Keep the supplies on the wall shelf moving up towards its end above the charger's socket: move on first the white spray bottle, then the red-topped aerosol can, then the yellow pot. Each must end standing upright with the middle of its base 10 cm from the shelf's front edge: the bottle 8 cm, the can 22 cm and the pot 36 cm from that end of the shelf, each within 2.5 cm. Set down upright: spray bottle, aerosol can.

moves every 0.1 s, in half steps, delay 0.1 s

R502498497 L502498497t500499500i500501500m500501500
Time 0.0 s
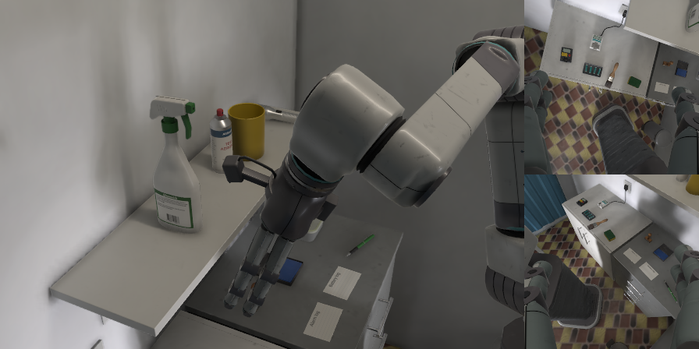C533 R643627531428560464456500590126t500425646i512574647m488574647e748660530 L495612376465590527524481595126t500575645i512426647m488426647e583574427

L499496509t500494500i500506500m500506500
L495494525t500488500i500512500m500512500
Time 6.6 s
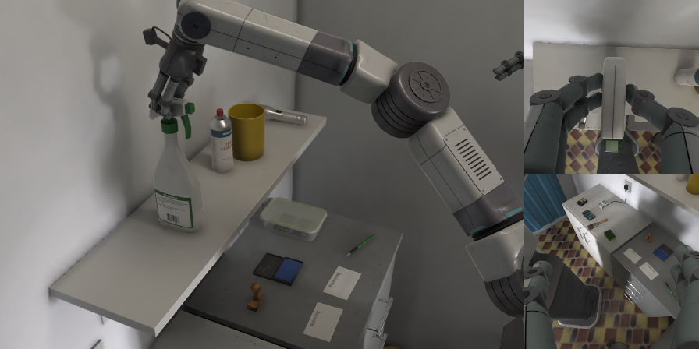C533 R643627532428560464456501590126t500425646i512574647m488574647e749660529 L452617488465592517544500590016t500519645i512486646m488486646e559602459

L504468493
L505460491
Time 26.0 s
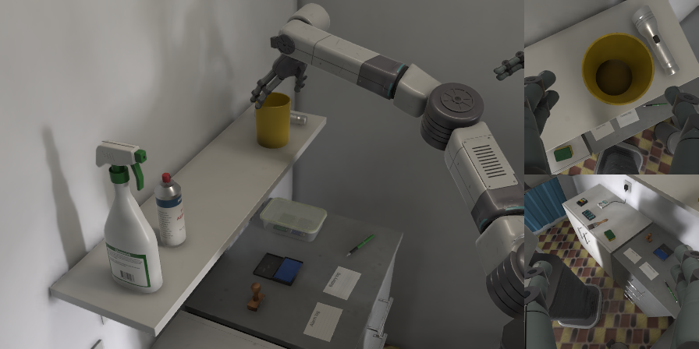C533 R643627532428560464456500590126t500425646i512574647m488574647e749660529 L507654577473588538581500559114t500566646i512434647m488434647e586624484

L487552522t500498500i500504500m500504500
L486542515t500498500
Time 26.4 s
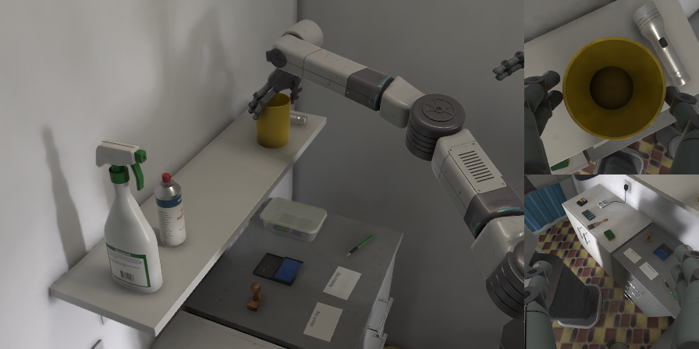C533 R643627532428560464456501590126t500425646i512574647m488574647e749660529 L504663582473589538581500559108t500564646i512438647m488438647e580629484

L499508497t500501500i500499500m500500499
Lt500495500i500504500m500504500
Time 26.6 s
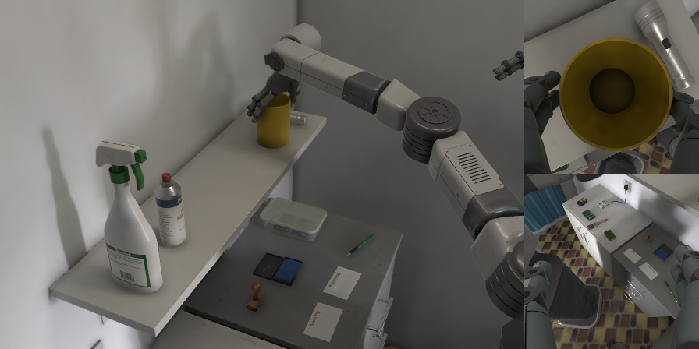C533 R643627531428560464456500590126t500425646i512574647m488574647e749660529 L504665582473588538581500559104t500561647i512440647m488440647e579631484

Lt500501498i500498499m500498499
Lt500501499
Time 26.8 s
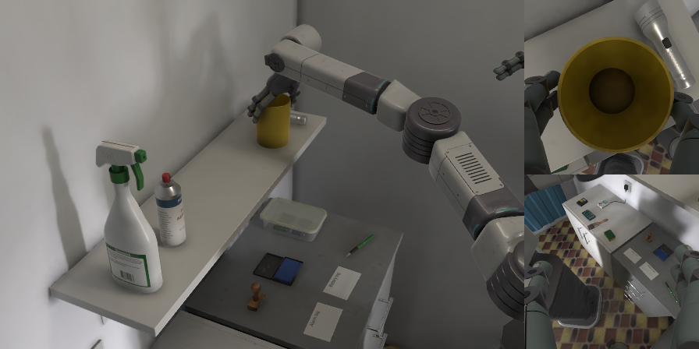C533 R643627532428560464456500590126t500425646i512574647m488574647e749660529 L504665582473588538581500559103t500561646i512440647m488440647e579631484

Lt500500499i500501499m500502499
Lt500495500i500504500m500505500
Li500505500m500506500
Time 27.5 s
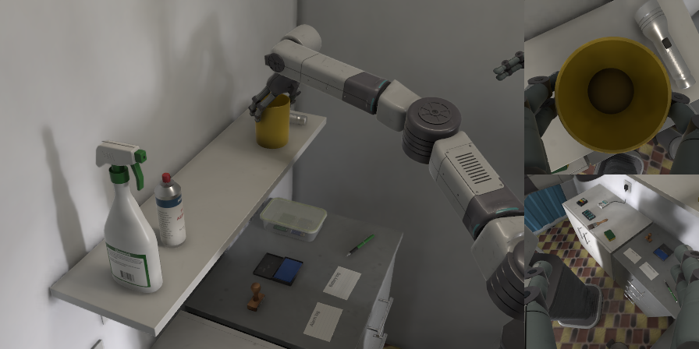C533 R643627532428560464456500590126t500425646i512574647m488574647e749660529 L504665582473588538581500559091t500556646i512447646m488449646e579631484

Lt500501500i500505500m500501500
Li500505500
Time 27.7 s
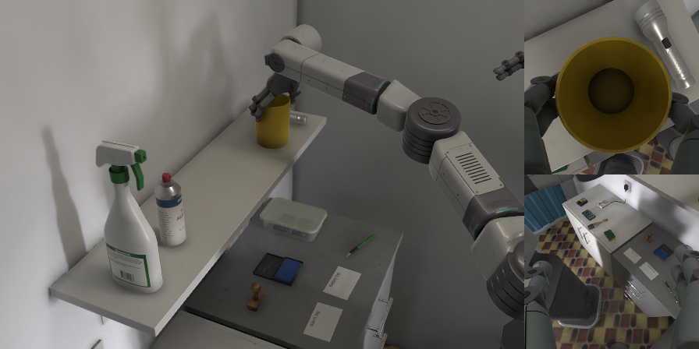C533 R643627532428560464456500590126t500425646i512574647m488574647e749660529 L504665582473588538581500559090t500557645i512450646m488450646e579631484

Li500505500
Lt500495500i500502500m500503500
Lt500489500i500505500m500507500
Lt500484500i500508500m500511500
Li500510500
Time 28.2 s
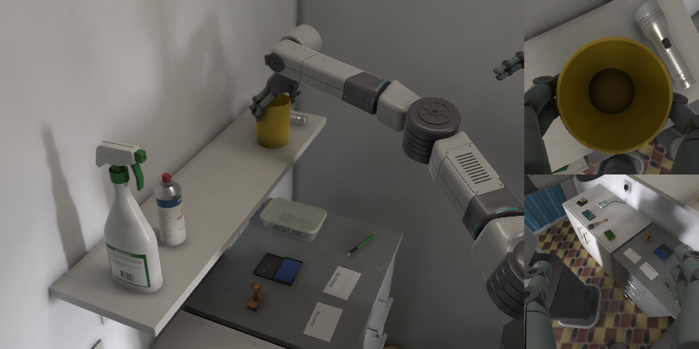C533 R643627532428560464456500590126t500425646i512574647m488574647e749660529 L504665582473588538581500559087t500555645i512451646m488450646e579631484

L500494496t500485500i500512500m500513500
L501482494
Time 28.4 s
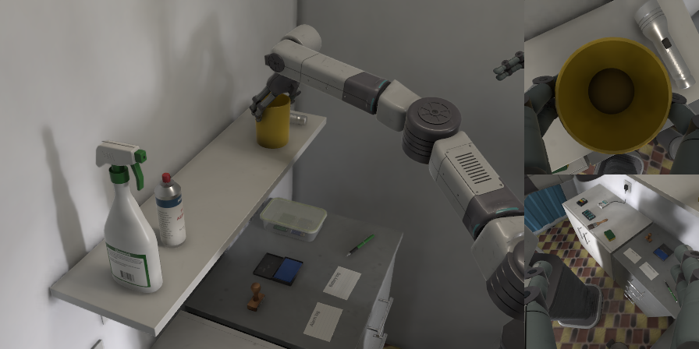C533 R643627532428560464456500590126t500425646i512574647m488574647e749660529 L504665582473588538581500559086t500554645i512451646m488451646e578631484

L501470491
L502464489
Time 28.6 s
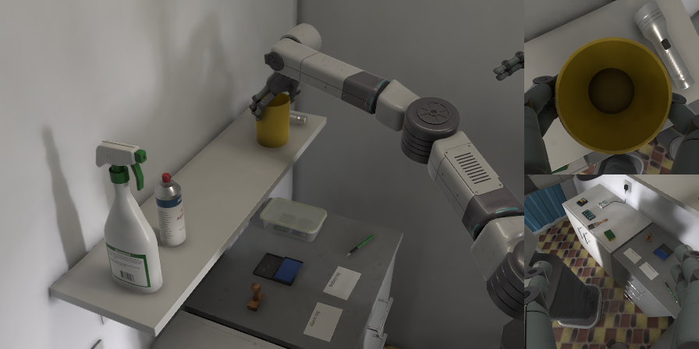C533 R643627532428560464456501590126t500425646i512574647m488574647e749660529 L504663582473588538581500559086t500554645i512451646m488451646e577630484

L500468488
L501480491
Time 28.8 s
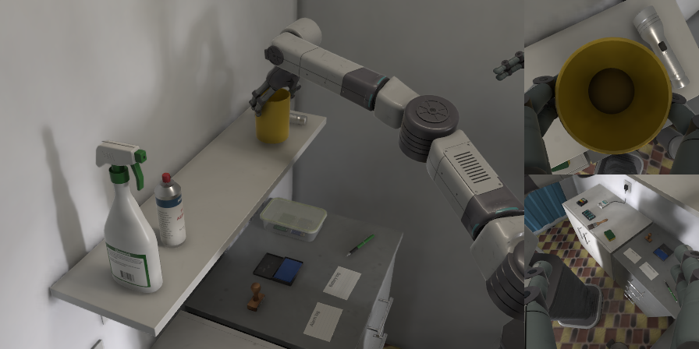C533 R643627532428560464456500590126t500425646i512574647m488574647e749660529 L504659582473588538581500559086t500554645i512451646m488451646e576628483

hold
hold
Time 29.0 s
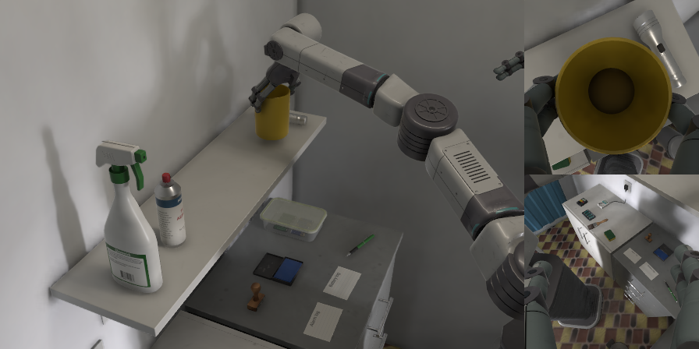C533 R643627531428560464456500590126t500425646i512574647m488574647e749660529 L504658581473588538581500559086t500554645i512451646m488451646e576628483

hold
hold
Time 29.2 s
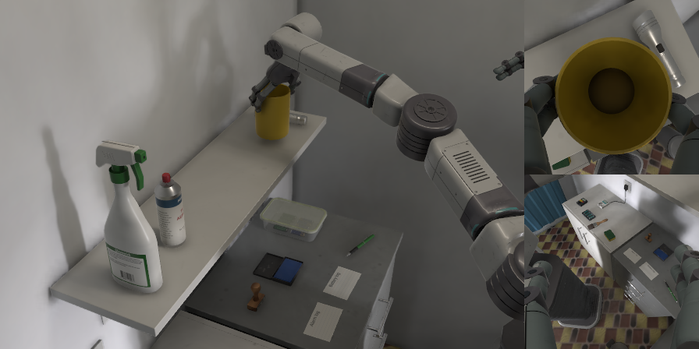C533 R643627532428560464456501590126t500425646i512574647m488574647e749660529 L503658581473588538581500559086t500554645i512451646m488451646e576628483

hold
L502498492
hold
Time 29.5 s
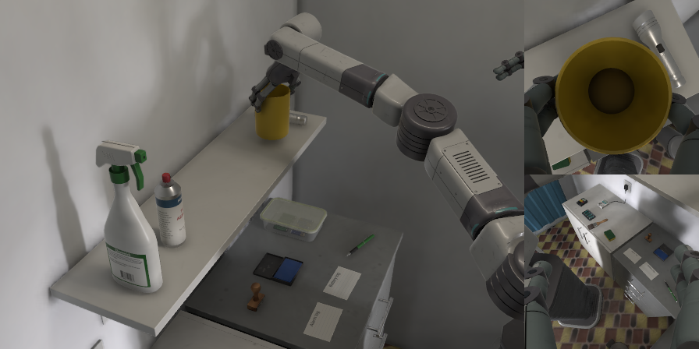C533 R643627532428560464456501590126t500425646i512574647m488574647e749660529 L503658581473588538581500559086t500554645i512451646m488451646e576628483

hold
hold
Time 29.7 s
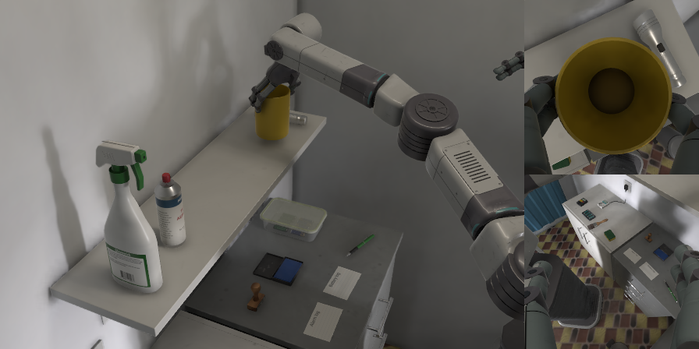C533 R643627532428560464456500590126t500425646i512574647m488574647e749660529 L503658581473588538581500559086t500554645i512451646m488451646e576628483

L493498480
L484496460500498500500
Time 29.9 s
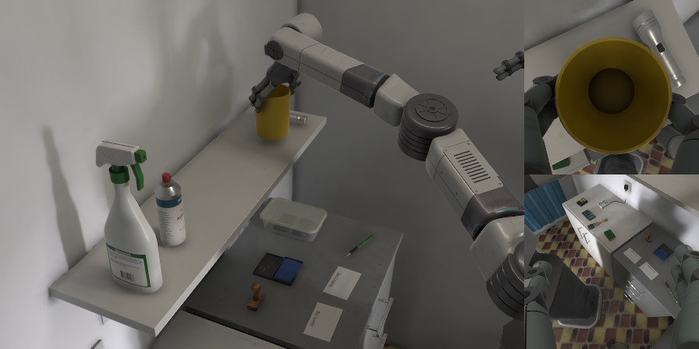C533 R643627532428560464456501590126t500425646i512574647m488574647e749660529 L503658580473588538581500559086t500554645i512451646m488451646e578628483

L475494441500494500500
L468492425500492500500
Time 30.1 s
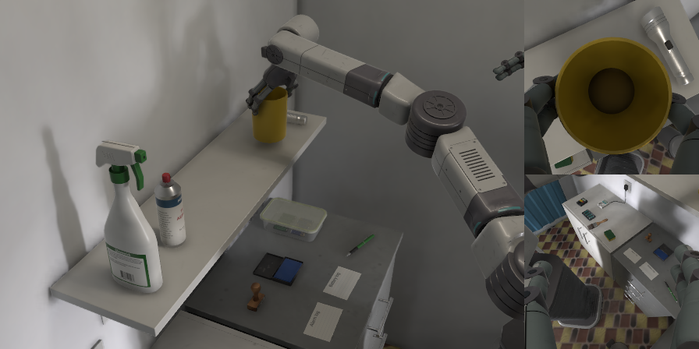C533 R643627532428560464456501590126t500425646i512574647m488574647e749660529 L500658574472588537580500560086t500554645i512451646m488451646e583626484

L461494417500490500500
L458494414500490500500e516482496
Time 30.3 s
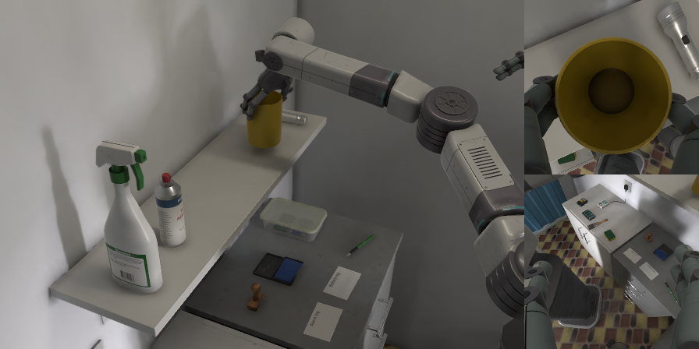C533 R643627532428560464456500590126t500425646i512574647m488574647e749660529 L496658566471588537578500563086t500554645i512451646m488451646e587624484

L455494415500488500500e509482493
L456496418499488502500
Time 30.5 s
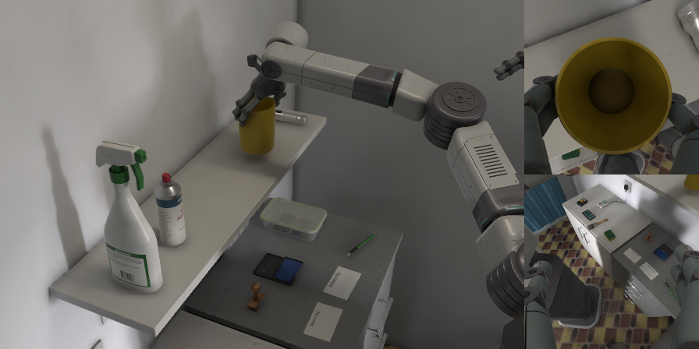C533 R643627531428560464456500590126t500425646i512574647m488574647e749660529 L491657557469588536575499566086t500554645i512451646m488451646e589621483

L457496416499486502500
L459496415500486500500
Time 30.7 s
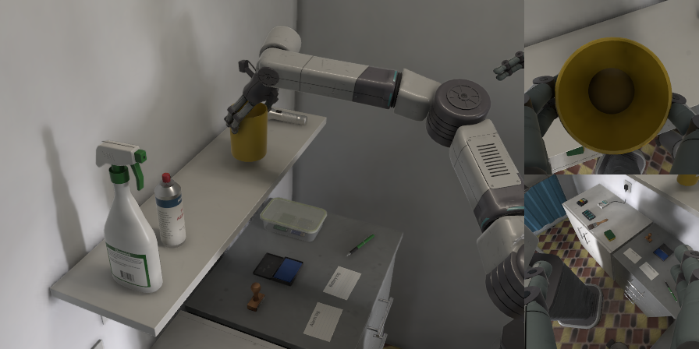C533 R643627532428560464456501590126t500425646i512574647m488574647e749660529 L486657548467588534571500570086t500554645i512451646m488451646e590620483

L458496414500486500500
L457498416498488499500
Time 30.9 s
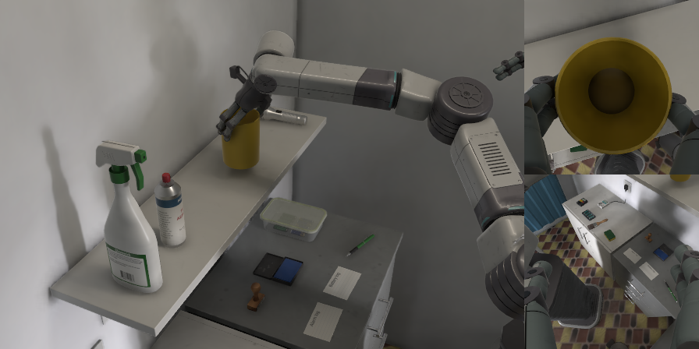C533 R643627532428560464456501590126t500425646i512574647m488574647e749660529 L481657539465588532568500573086t500554645i512451646m488451646e590619482

L456498413498488499500
L458500414500490500500
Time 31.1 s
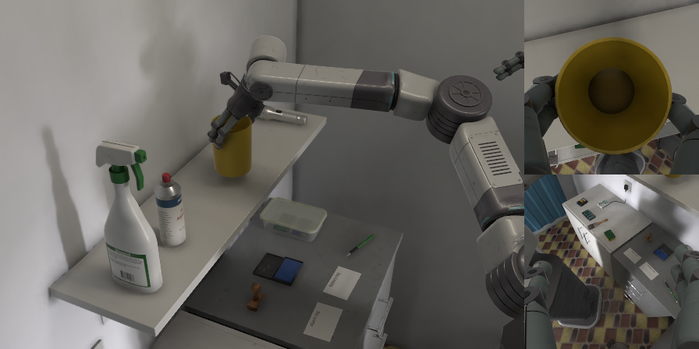C533 R643627532428560464456500590126t500425646i512574647m488574647e749660529 L476657530464588530565500576086t500554645i512451646m488451646e588618482

L458500414500490500500
L458500417499492502500
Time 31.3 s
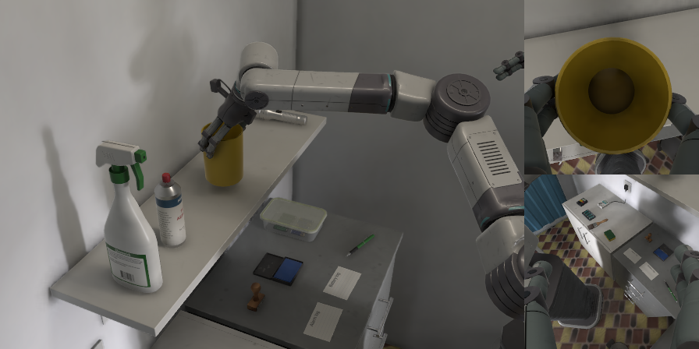C533 R643627532428560464456500590126t500425646i512574647m488574647e749660529 L472657521463588529562500579086t500554645i512451646m488451646e586617481

L462506426
L470512440500498500500
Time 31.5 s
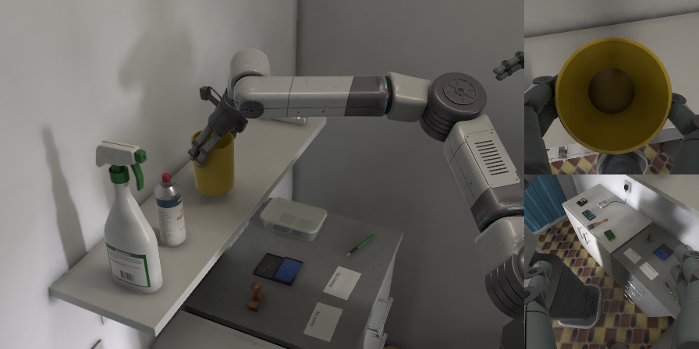C533 R643627531428560464456500590126t500425646i512574647m488574647e749660529 L467658512462588528560500580086t500554645i512451646m488451646e584616480

L483522462
L493530480
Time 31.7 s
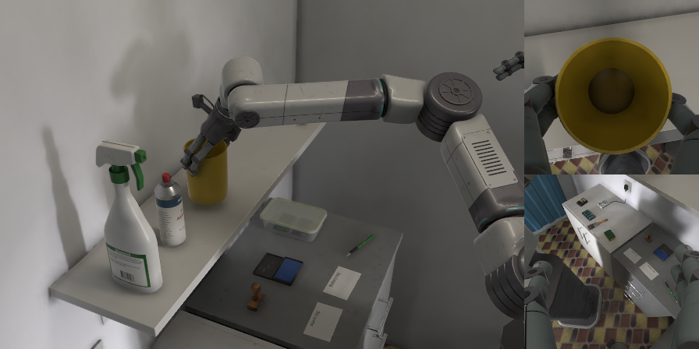C533 R643627531428560464456500590126t500425646i512574647m488574647e749660529 L465661508462588528560500580086t500554645i512451646m488451646e582616479

L500528493
L501518498
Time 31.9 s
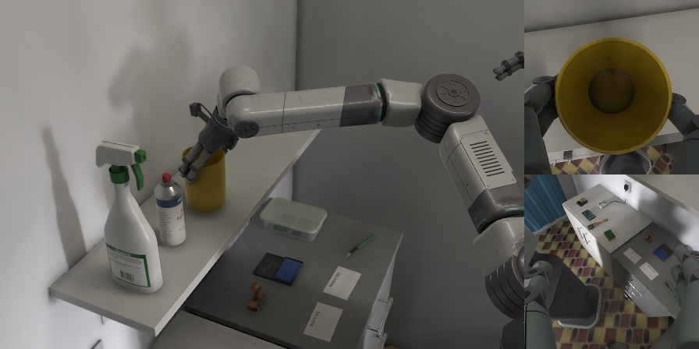C533 R643627532428560464456501590126t500425646i512574647m488574647e749660529 L464664507462588528560500580086t500554645i512451646m488451646e582617480

L503508499
hold
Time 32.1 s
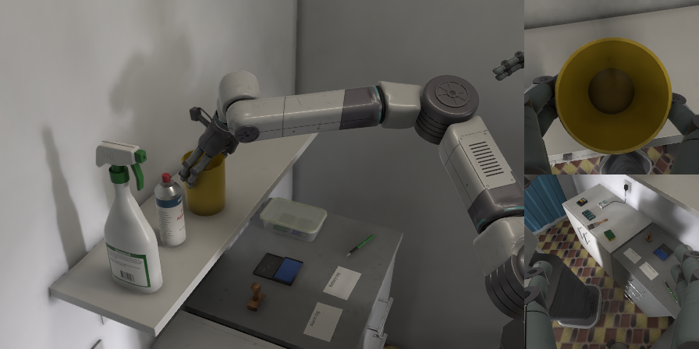C533 R643627532428560464456501590126t500425646i512574647m488574647e749660529 L464665507462588528560500580086t500554645i512451646m488451646e582618480

hold
hold
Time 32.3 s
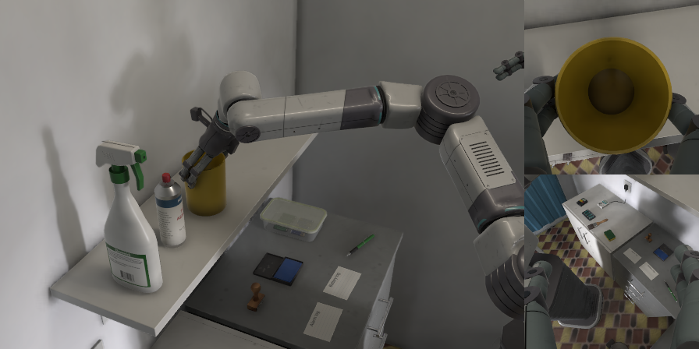C533 R643627531428560464456500590126t500425646i512574647m488574647e749660529 L464665507462588528560500580086t500554645i512451646m488451646e583618480

Le496492495
Le494470483
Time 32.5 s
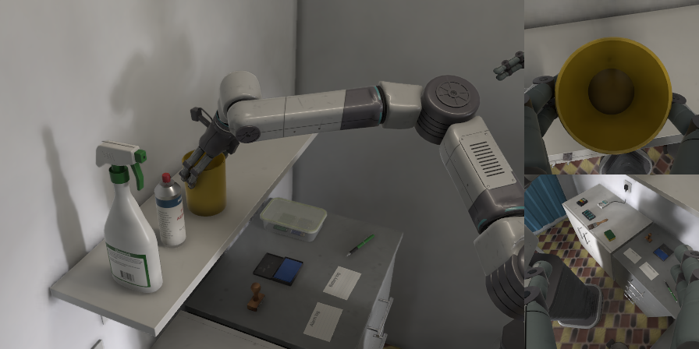C533 R643627531428560464456500590126t500425646i512574647m488574647e749660529 L464665507462588528560500580086t500554645i512451646m488451646e583617480

Le490450471
Le487442462
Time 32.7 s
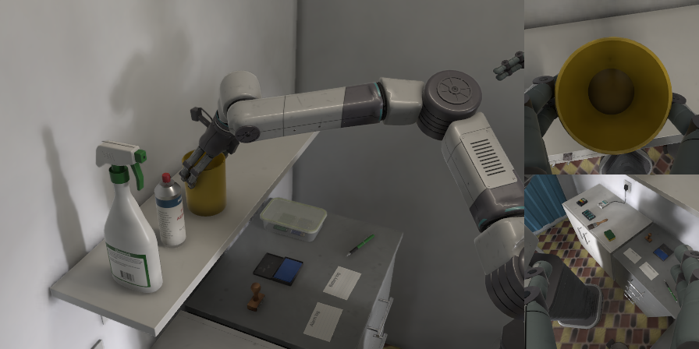C533 R643627532428560464456501590126t500425646i512574647m488574647e749660529 L464665507462588528560500580086t500554645i512451646m488451646e582611477

Le483442458
Le480448456
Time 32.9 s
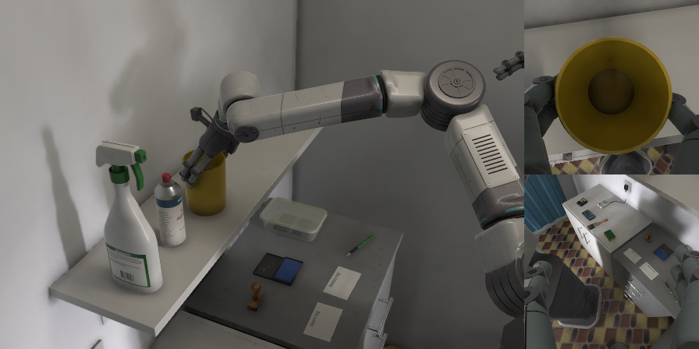C533 R643627531428560464456500590126t500425646i512574647m488574647e749660529 L464665507462588528560500580086t500554645i512451646m488451646e581605472

Le476452453
Le475458452
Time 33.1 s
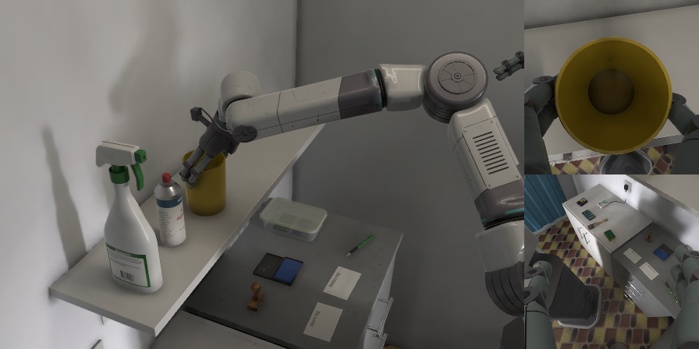C533 R643627531428560464456500590126t500425646i512574647m488574647e749660529 L464665507462588528560500580086t500554645i512451646m488451646e580602469

Le473462451
Lt500492501i500507500m500507500e476474462
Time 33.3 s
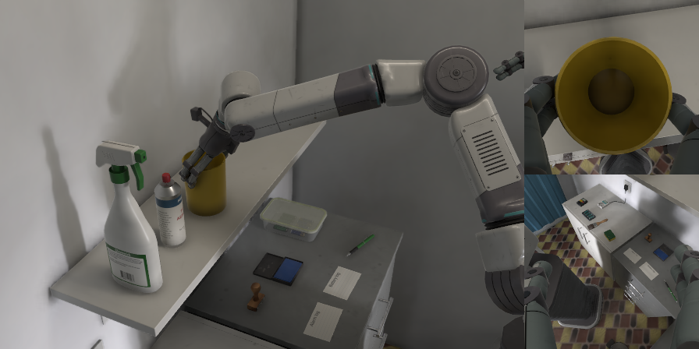C533 R643627532428560464456501590126t500425646i512574647m488574647e749660529 L464665507462588528560500580086t500554645i512451646m488451646e577594461

Lt500499500i500501500m500501500
L501496498t500501500i500499500m500499500
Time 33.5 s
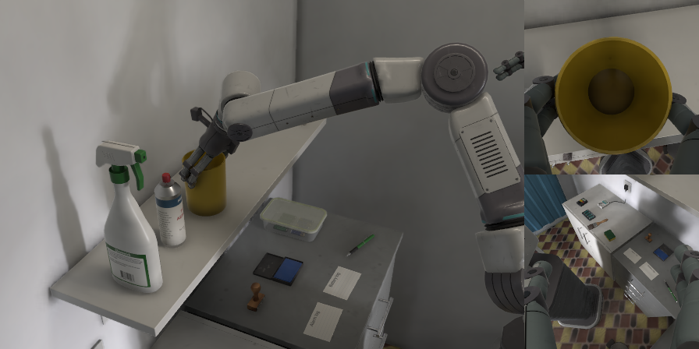C533 R643627531428560464456500590126t500425646i512574647m488574647e749660529 L464665507462588528560500580087t500555645i512451646m488450646e575593459

Lt500501500i500498500m500498500
L501494498t500501500i500498500m500498500
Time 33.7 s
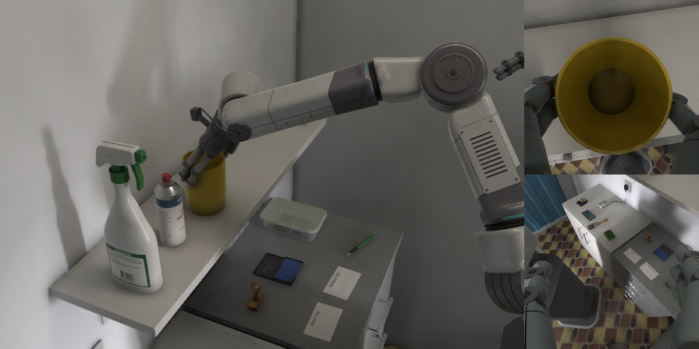C533 R643627532428560464456501590126t500425646i512574647m488574647e749660529 L464665507462588528560500580090t500556645i512450646m488449646e575593459

Lt500502500i500497500m500498500
L503486495t500507500i500492500m500492500
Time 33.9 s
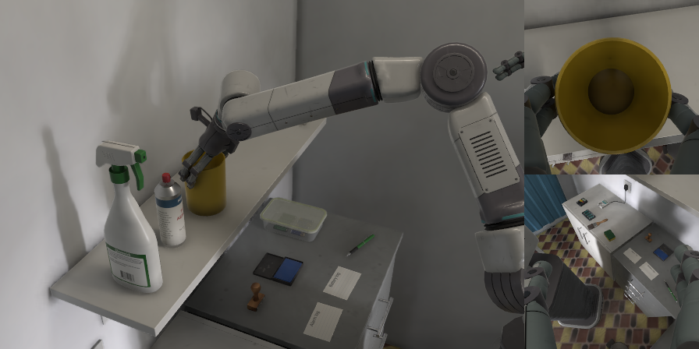C533 R643627532428560464456501590126t500425646i512574647m488574647e749660529 L464665508462588528560500580091t500557645i512448646m488448646e575593459

L504474493t500510500i500487500m500487500
L511458490t500515500i500485500m500484500
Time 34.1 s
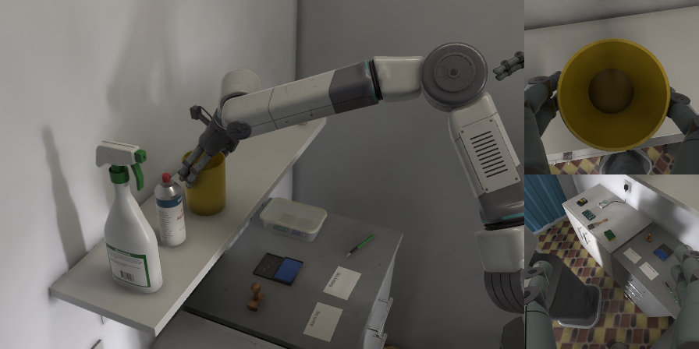C533 R643627531428560464456501590126t500425646i512574647m488574647e749660529 L464663507462588528560500580104t500562645i512442647m488441646e576592458

L522440483t500510501i500486500m500485500
L539432474i500490500
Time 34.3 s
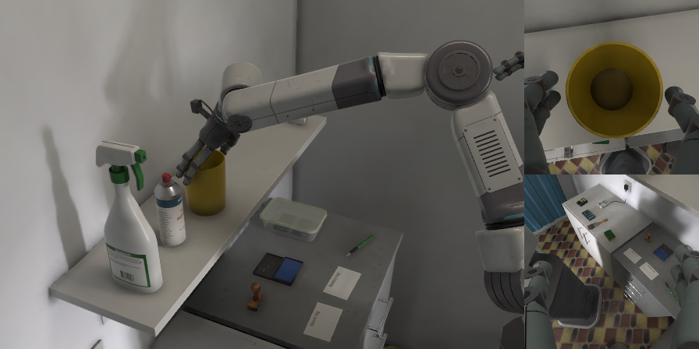C533 R643627531428560464456501590126t500425646i512574647m488574647e749660529 L466657506462588528560500580124t500572645i512431647m488430646e579590457

L554432467t500504500
L565438464t500503500i500498500
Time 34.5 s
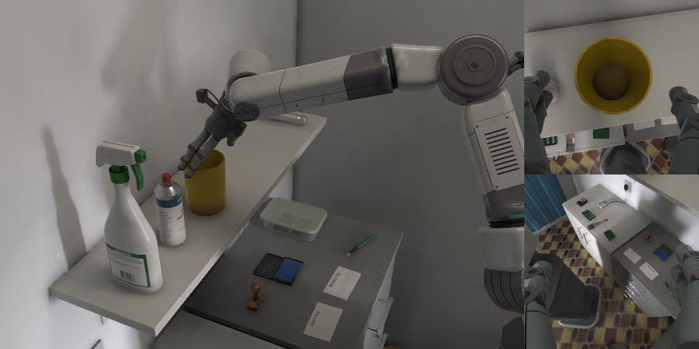C533 R643627532428560464456501590126t500425646i512574647m488574647e749660529 L472650502462588528560500580126t500573646i512426646m488426646e585586455

L567450465
L556464473
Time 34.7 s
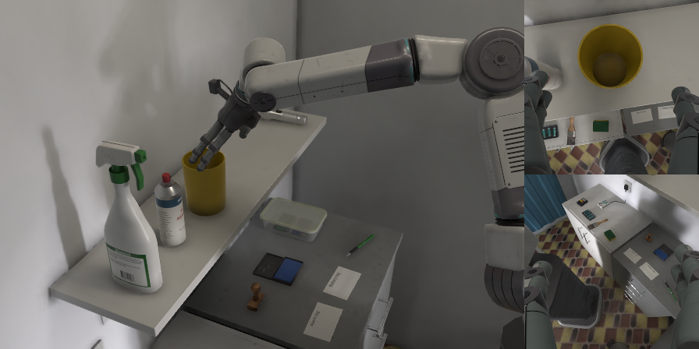C533 R643627531428560464456500590126t500425646i512574647m488574647e749660529 L479645499462588528560500580126t500576646i512426646m488426646e593583452

L539476481
L523486488
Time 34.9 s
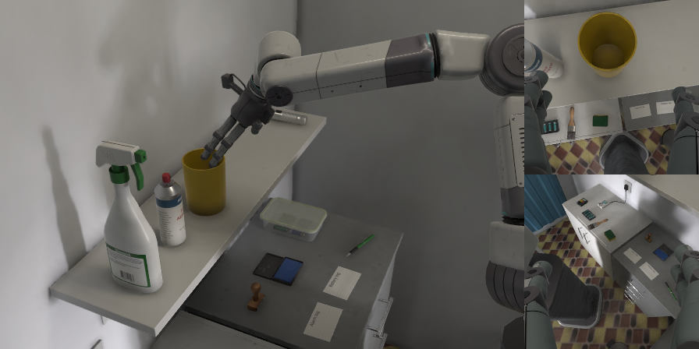C533 R644627531428560464456500590126t500425646i512574647m488574647e749660529 L484642497462588528560500580126t500576646i512426646m488426646e597582451

L509494493
hold
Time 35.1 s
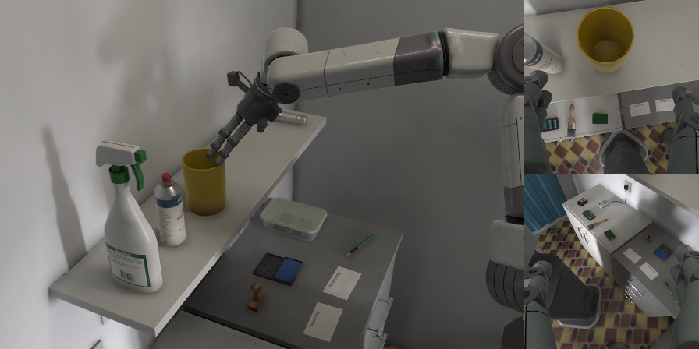C533 R643627532428560464456501590126t500425646i512574647m488574647e749660529 L485641496462588528560500580126t500576646i512426646m488426646e599582450

hold
hold
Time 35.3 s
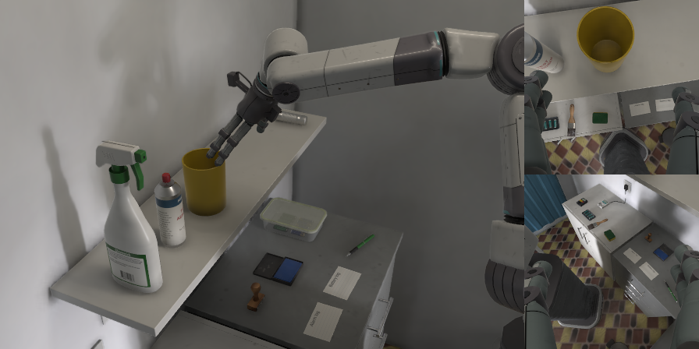C533 R643627532428560464456501590126t500425646i512574647m488574647e749660529 L485642496462588528560500580126t500576646i512426646m488426646e599582450

hold
hold
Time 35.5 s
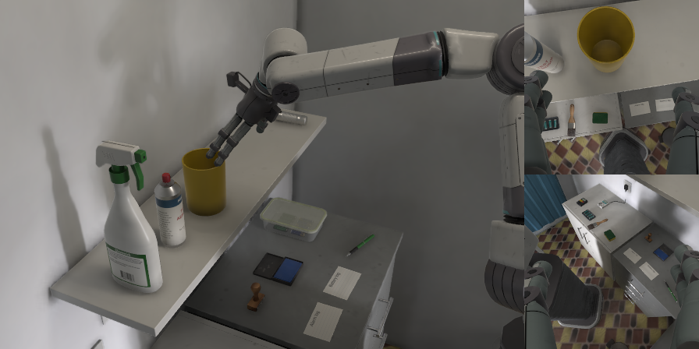C533 R643627532428560464456501590126t500425646i512574647m488574647e749660529 L485641496462588528560500580126t500576646i512426646m488426646e599582450

L501496498
L500496500
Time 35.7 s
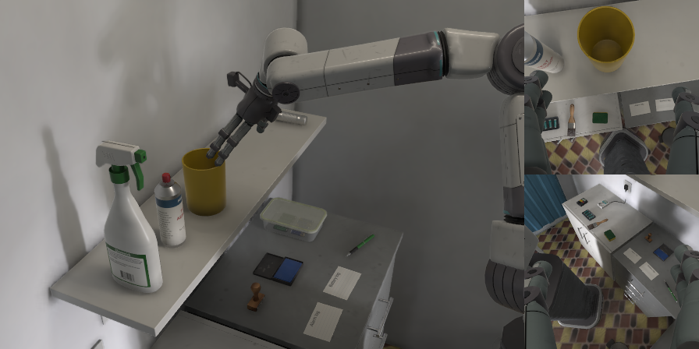C533 R643627531428560464456500590126t500425646i512574647m488574647e749660529 L485641496462588528560500580126t500576646i512426646m488426646e599582450

hold
L501498498
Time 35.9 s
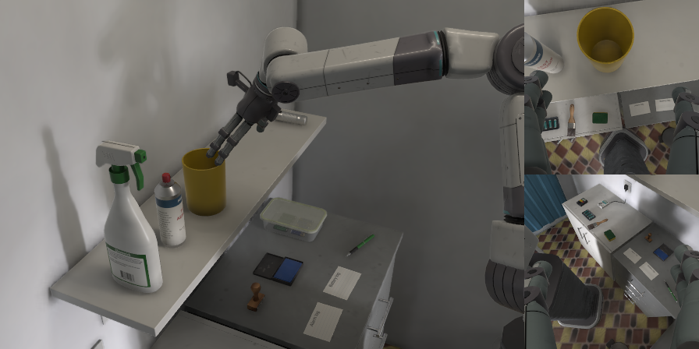C533 R643627532428560464456500590126t500425646i512574647m488574647e749660529 L485641496462588528560500580126t500576646i512426646m488426646e598582450

hold
hold
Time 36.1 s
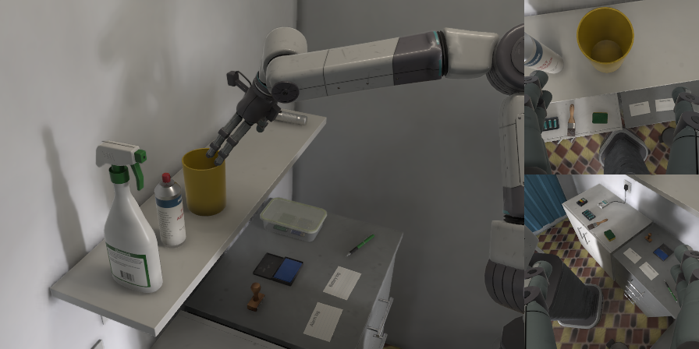C533 R643627532428560464456501590126t500425646i512574647m488574647e749660529 L485641497462588528560500580126t500576646i512426646m488426646e599582450

hold
hold
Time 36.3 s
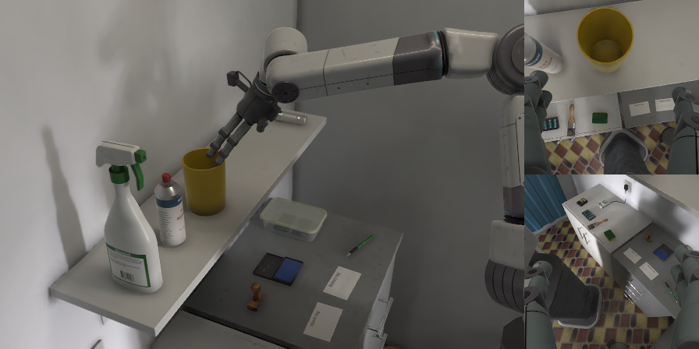C533 R643627532428560464456500590126t500425646i512574647m488574647e749660529 L485641496462588528560500580126t500576646i512426646m488426646e599582450

hold
hold
